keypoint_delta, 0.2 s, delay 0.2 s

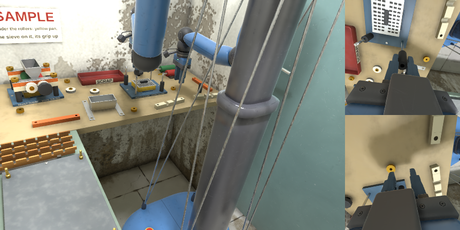R 97 494 1187, 0 100 0, 48 0 -88, 34. L -112 412 1087, 0 100 0, 52 0 -86, 21. Base. Camera 572, 6 51 86, 99 -12 0

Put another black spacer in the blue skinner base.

R500500500500500500500500500 L499506500489500518510500484 B500500500
